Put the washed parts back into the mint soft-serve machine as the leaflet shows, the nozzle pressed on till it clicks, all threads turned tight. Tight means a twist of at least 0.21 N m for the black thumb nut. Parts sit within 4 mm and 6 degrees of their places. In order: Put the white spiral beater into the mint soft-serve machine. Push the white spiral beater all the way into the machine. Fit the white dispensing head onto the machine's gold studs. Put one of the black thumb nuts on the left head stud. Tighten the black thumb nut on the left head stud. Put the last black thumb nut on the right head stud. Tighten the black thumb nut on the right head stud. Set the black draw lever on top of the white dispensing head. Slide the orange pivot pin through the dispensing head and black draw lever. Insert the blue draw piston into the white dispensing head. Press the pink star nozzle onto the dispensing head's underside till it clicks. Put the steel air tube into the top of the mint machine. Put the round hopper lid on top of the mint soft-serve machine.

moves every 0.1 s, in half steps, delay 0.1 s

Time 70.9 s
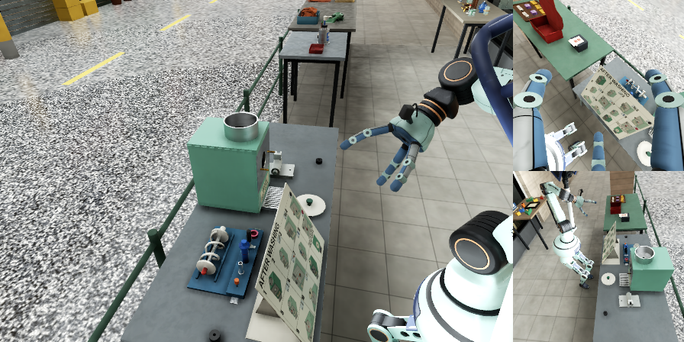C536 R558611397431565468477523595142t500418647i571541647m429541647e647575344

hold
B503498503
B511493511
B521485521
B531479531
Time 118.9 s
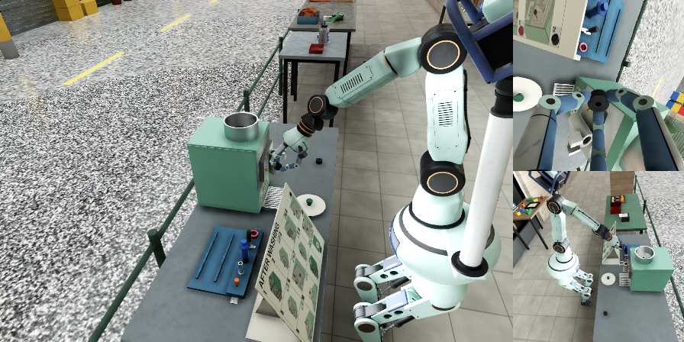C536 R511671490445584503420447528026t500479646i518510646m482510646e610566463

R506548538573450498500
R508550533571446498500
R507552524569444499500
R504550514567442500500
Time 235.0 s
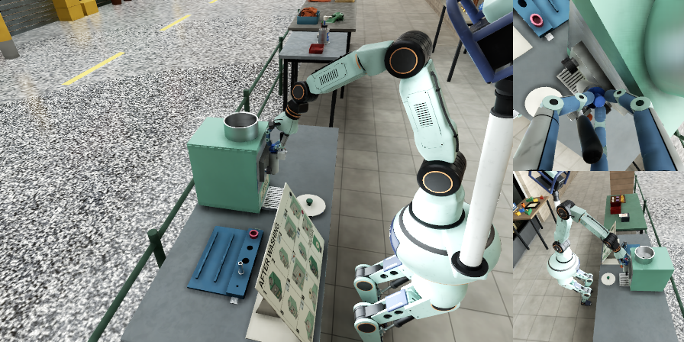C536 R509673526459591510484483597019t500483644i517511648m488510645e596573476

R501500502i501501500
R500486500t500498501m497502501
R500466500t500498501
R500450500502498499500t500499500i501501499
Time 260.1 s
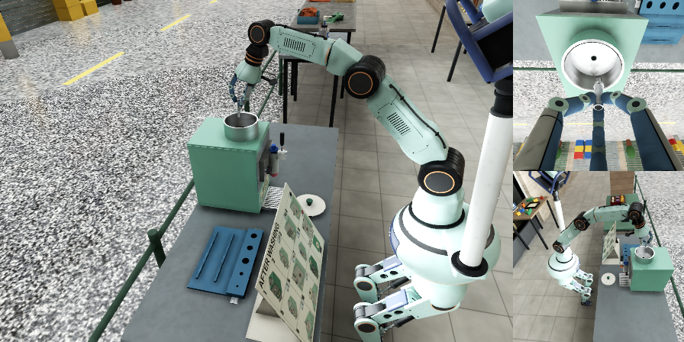C536 R478630533466594507435482426010t500488646i511506646m488507645e573592487

R500560504503502501500t500512493i486490491m514492492
R501552497
R501542497
R499524498
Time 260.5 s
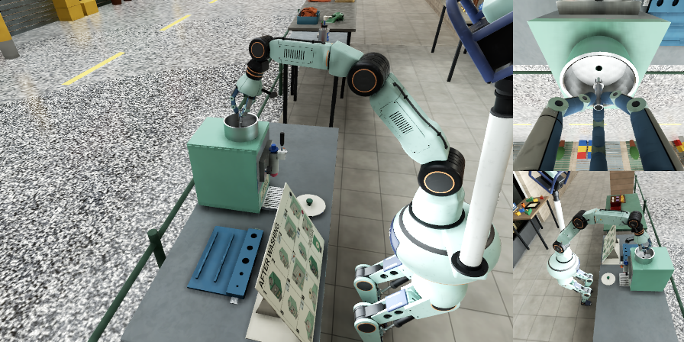C536 R479641534466594508434482427010t500488646i511506646m488507645e575589486

R500508500
hold
hold
hold
R497504499499500494500
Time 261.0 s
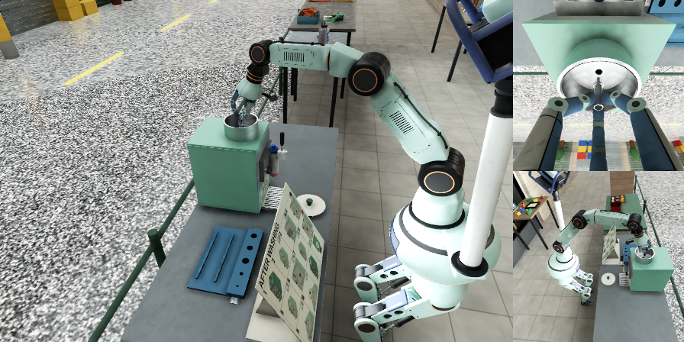C536 R479642534466593508435482427010t500488646i511506646m488507645e576589486

R497508499497500490500
R497512499496500489500
R500512500497500488500
R500512500498500489500
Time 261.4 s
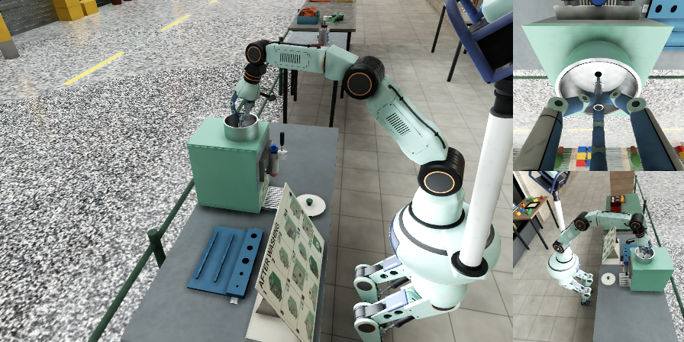C536 R478644533472596506433485427010t500488646i511506646m488507645e571595488

R500512500
R500512500499500498500
R502510499
R500512500
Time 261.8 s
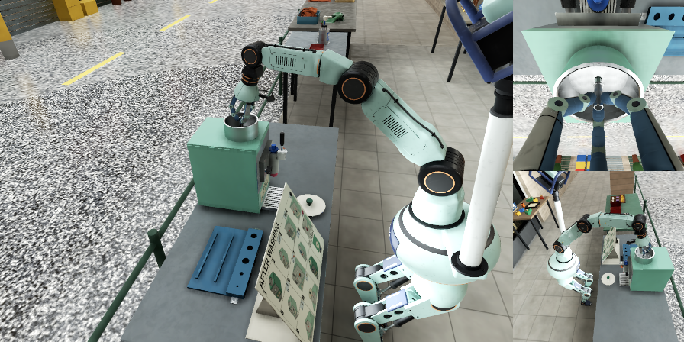C536 R479647533476597505433487427010t500488646i511506646m488507645e569596489

R500512500
R500512500
R500510500
R500510500
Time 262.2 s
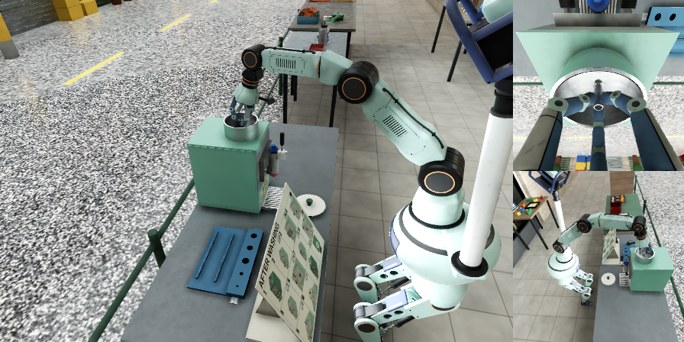C536 R479649533476597505433487427010t500488646i511506646m488507645e569596488

R500510500
R500510500
R500508500
hold
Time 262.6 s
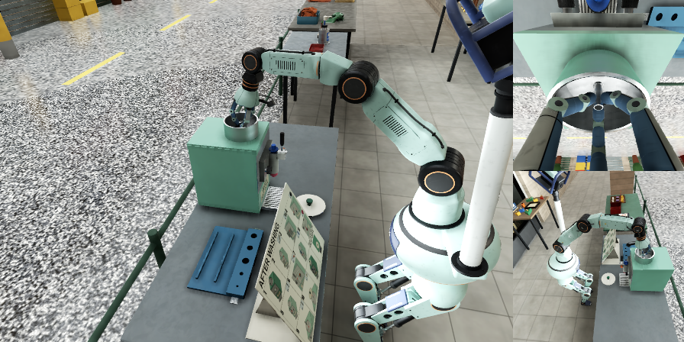C536 R478651533476597505433487427010t500488646i511506646m488507645e570596488

R500500500
hold
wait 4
R500500500500502500500t500509496i489493494m510494495
R500500500498504501500t500503498i496497498m504498498
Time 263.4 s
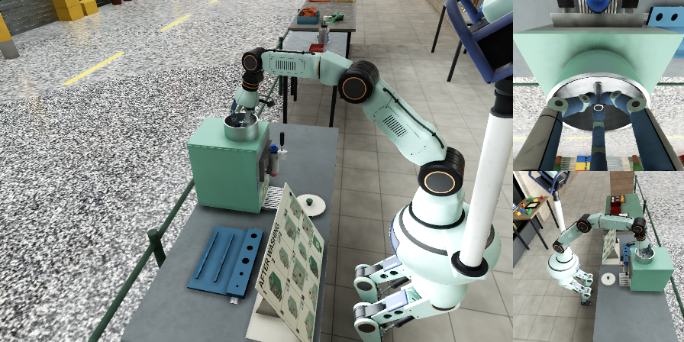C536 R479651533476597505433487427010t500488646i511506646m488507645e570596488

Rt500499500i501500500m499500500
R500502500500502500500t500497500i503502500m497502500
Rt500495500i504502500m496502500
R500500500t500496500
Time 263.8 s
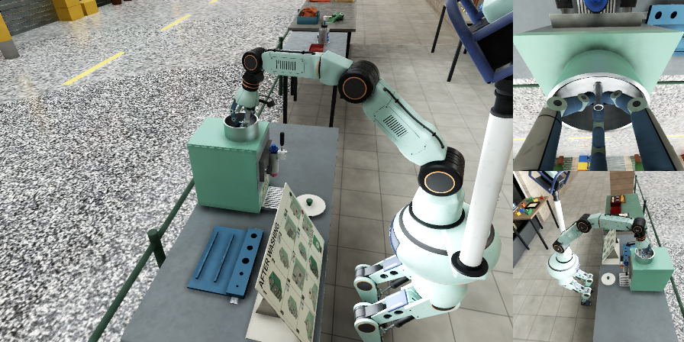C536 R479651533476597505431487429015t500485646i513507646m486508646e570596488

Rt500497500i504502500
R500496500t500498500i503502500
R500482500500498500500
R500464500t500498501m499501501
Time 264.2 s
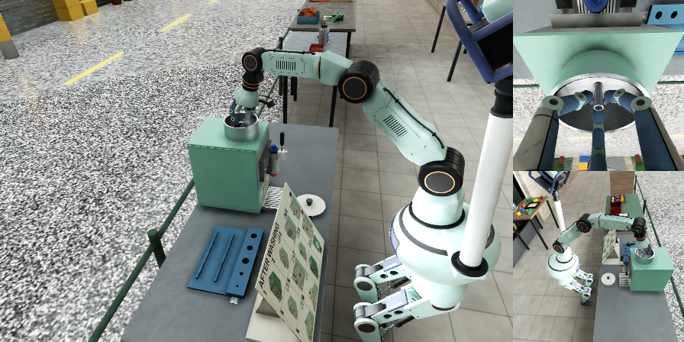C536 R479651533476597505431487429022t500481646i517509646m483510646e570596488

R498448501502498499500
R503442501499498498500t500493501i506503500m494504501
R526448501494504497500t500492500i507504500m493504500
R555454502485512495500
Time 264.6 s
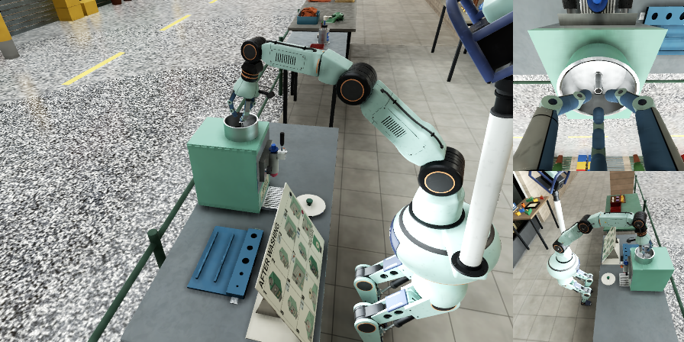C536 R479640533476597505432487428029t500477647i519511646m480511647e569598490

R592472502474522492500
R617498501466532490500
R625520496463540489500
R626538493464542491500
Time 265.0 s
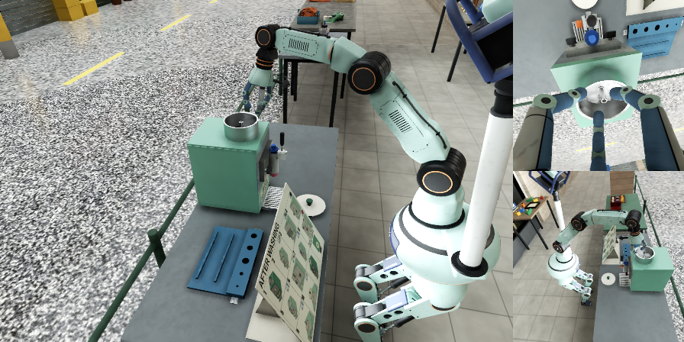C536 R500636533481598489418478446040t500472647i524514647m476514646e584584489

R619558490466544494500
R613572487467548496500
R596588482471552498500
R580604478476556503500
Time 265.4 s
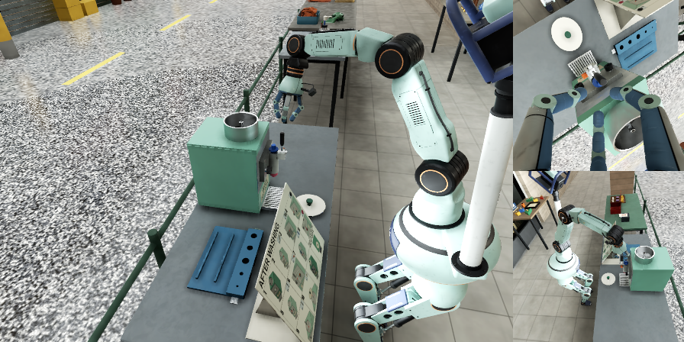C536 R525649529477593472405472484040t500472647i524514647m476514647e598574483

R562618475480560505500
R546622475483560503500
R537628471485564502500
R531628470489564502500
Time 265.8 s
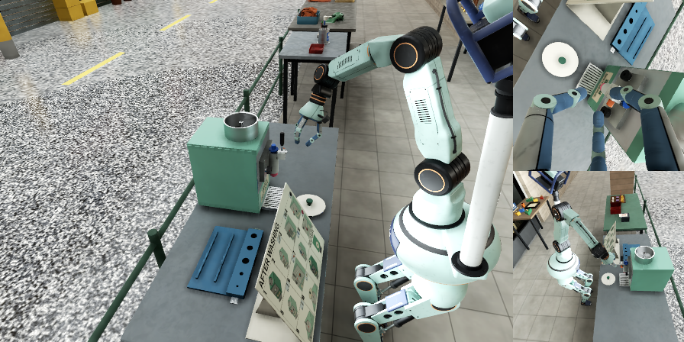C536 R537675524460588473410469531040t500472647i524514647m476514647e603572481

R529626471494564497500
R529622471493564492500
R529614474496558489500
R528606477497550488500
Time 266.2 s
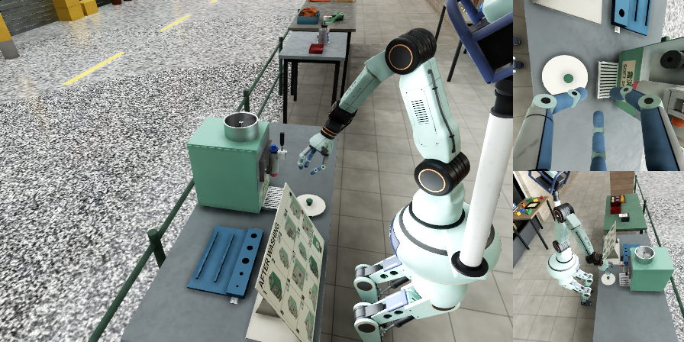C536 R543702518453588489435474572040t500472647i524514647m476514647e597575485

R521588485498532489500
R512572493499518494500
R503556498
R500538500
